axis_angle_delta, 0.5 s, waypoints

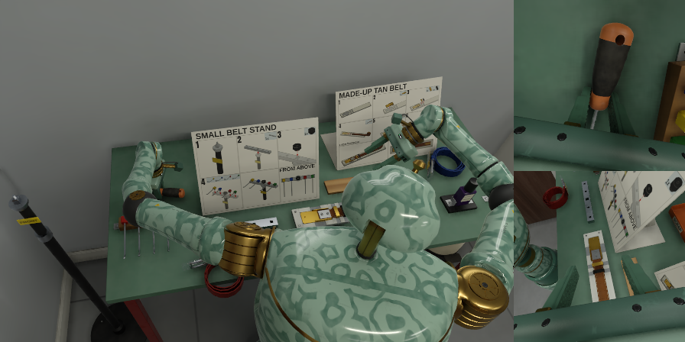R 511 -59 255, -27 65 -71, 92 39 0, 65. L 395 632 13, 0 0 -100, -99 -11 0, 26. Base. Camera -340 147 1188, 61 11 -79, 21 -98 3

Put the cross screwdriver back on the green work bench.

right position: 0.0 0.0 0.0; rotation: 0.00 0.46 0.89 0.1
left position: 0.0 0.0 0.0; gripper: 5.2
